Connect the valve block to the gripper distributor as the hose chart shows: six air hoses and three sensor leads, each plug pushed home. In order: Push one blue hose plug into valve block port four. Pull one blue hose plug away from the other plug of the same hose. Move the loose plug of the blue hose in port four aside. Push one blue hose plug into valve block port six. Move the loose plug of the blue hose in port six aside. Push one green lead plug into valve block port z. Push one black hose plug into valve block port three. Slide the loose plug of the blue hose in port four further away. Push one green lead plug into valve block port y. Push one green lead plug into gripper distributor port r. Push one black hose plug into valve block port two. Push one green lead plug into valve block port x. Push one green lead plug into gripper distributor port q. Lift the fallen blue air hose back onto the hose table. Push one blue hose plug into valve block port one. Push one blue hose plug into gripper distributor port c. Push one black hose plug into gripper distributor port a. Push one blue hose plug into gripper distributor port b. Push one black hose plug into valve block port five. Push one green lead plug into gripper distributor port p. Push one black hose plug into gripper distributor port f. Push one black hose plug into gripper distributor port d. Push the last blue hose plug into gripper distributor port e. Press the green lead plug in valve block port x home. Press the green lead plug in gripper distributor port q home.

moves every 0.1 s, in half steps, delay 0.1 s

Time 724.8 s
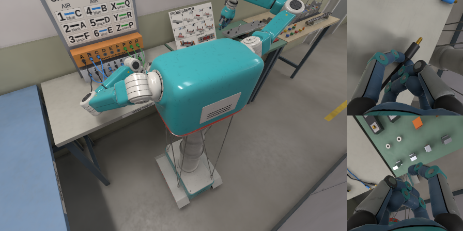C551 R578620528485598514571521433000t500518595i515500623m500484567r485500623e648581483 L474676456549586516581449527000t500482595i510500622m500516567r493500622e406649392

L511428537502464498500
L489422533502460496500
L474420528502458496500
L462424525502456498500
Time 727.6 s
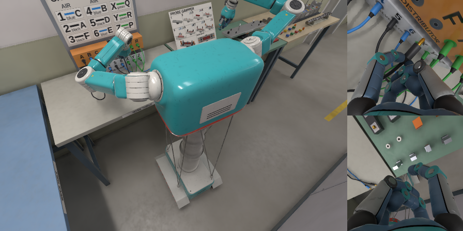C551 R578620528485598514571521433000t500518595i515500623m500484567r485500623e648581483 L420650492471584546456445571000t500482595i510500622m500516567r493500622e402627408

hold
L502496498
hold
hold
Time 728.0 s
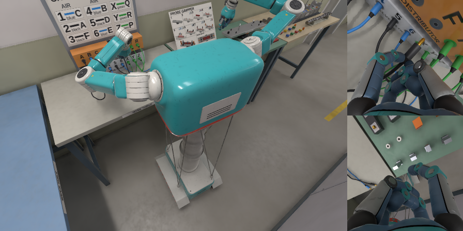C551 R578620528485598514571521433000t500518595i515500623m500484567r485500623e648581483 L420650492471584546456445571000t500482595i510500622m500516567r493500622e402627408

L498494502498500500500
L495492508496500498500
L491490513496500496500
L489488515496498496500
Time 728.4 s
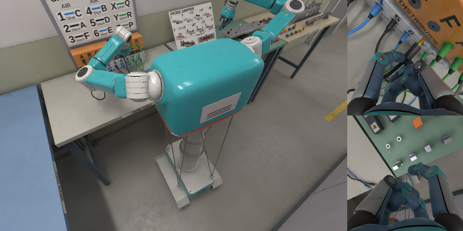C551 R578620528485598514571521433000t500518595i515500623m500484566r485500623e648581483 L420649493471585545455447572000t500482595i510500622m500516567r493500622e403627409

L491490515496498496500
L495492510
L496496504498500500500
hold
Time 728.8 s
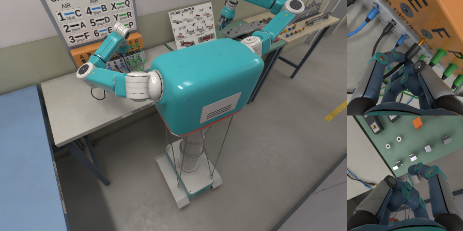C551 R578620528485598514571521433000t500518595i515500623m500484567r485500623e648581483 L418648496473586542453450573000t500482595i510500622m500516567r493500622e404625411

hold
L502496498
hold
L498498500500500498500
L496500504
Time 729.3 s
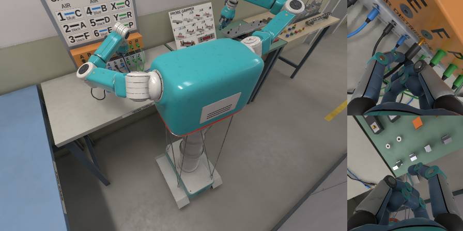C551 R578620528485598514571521433000t500518595i515500623m500484566r485500623e648581483 L417648496473587542453450573000t500482595i510500622m500516567r493500622e404624412

L496500506
L497496508
L496492506
L498490504
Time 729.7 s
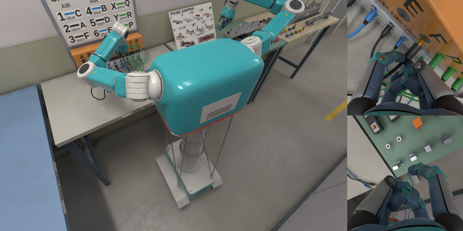C551 R578620528485598514571521433000t500518595i515500623m500484567r485500623e648581483 L416648498473587542453451573000t500482595i510500622m500516567r493500622e404624413

L498490504
L498492504
L498494504
hold
